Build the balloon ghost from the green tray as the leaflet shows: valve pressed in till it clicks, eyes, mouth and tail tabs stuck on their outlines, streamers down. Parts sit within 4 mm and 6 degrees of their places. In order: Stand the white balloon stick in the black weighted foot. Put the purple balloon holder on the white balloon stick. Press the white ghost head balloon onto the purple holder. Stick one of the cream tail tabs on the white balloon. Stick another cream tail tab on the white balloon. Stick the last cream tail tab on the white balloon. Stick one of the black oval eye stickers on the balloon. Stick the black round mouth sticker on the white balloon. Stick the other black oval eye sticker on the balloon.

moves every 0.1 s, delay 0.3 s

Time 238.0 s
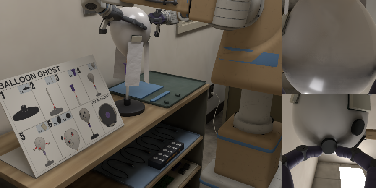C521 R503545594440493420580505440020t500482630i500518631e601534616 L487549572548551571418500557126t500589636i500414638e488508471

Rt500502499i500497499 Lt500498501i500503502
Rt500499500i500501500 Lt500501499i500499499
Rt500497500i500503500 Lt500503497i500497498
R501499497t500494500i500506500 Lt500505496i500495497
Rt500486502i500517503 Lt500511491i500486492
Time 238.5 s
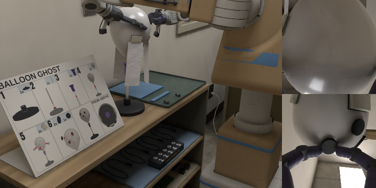C521 R503545594440493420580505440020t500482630i500518631e601534616 L487549572548551571418500557126t500590636i500412638e488508472

Rt500484507i500518508 Li500488493
Rt500488507
Ri500506504 Lt500501499
hold
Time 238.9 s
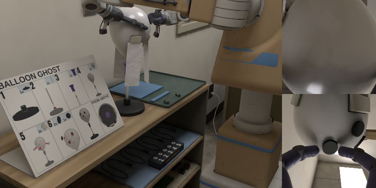C521 R503545594440493420580504440041t500471631i500529633e601534616 L488549573549551571418500557126t500599629i500402632e488508472

hold
hold
R502498499
R506496504t500499501
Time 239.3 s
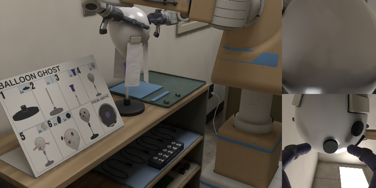C521 R503545594440493420580504440059t500462637i500538639e601534616 L488549573549551571418500557126t500601626i500398629e488508472

R511494511
R515493515
R516492518 L501498497
R519490522 L497495492
